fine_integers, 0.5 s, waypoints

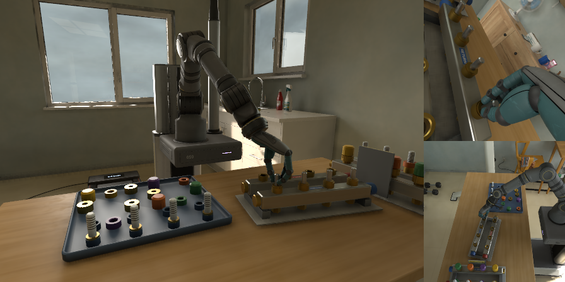R 598 34 95, 5 0 -100, 88 47 5, 4, tips 12 30 105, 21 45 106, 5 48 106. Base. Camera 1050 -328 307, -90 39 -21, 39 92 0
59782,3383,9504,15992,26544,434,359,1246,3020,10460,2071,4470,10573,521,4809,10553,0,0,0

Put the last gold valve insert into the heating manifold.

59631,3205,12524,15996,26549,427,1130,1211,2621,10481,2086,4850,10573,491,5259,10591,81,18,-9
